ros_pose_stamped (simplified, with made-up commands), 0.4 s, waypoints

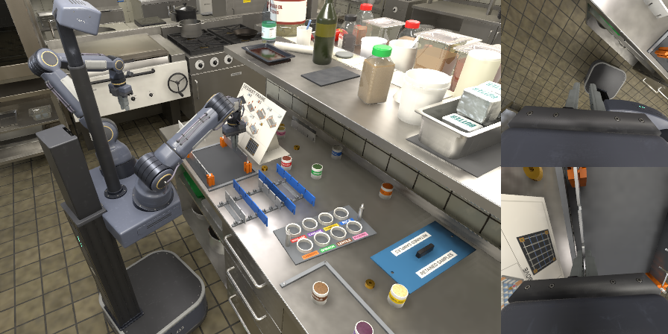R 582 -57 86, 0 0 -100, -97 25 1, 3. L 259 400 250, 0 0 -100, 30 -96 1, 18. Base. Camera -381 -1156 1009, 57 58 -59, 71 -70 0
right_pose: {position: {x: 0.5819, y: -0.0572, z: 0.0864}, orientation: {x: 0.611, y: -0.792, z: -0.003, w: 0.000}}
right_gripper: {position: 0.0034}
left_pose: {position: {x: 0.2593, y: 0.3999, z: 0.2501}, orientation: {x: 0.989, y: 0.150, z: 0.000, w: 0.003}}
left_gripper: {position: 0.0184}
base: {forward: 0.0000, left: 0.0000, turn_left: 0.000}

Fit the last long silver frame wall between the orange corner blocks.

right_pose: {position: {x: 0.5816, y: -0.0578, z: 0.0600}, orientation: {x: 0.611, y: -0.791, z: 0.002, w: -0.002}}
right_gripper: {position: 0.0000}
left_pose: {position: {x: 0.2594, y: 0.4001, z: 0.2500}, orientation: {x: 0.989, y: 0.150, z: 0.000, w: 0.002}}
base: {forward: 0.0001, left: 0.0001, turn_left: -0.001}
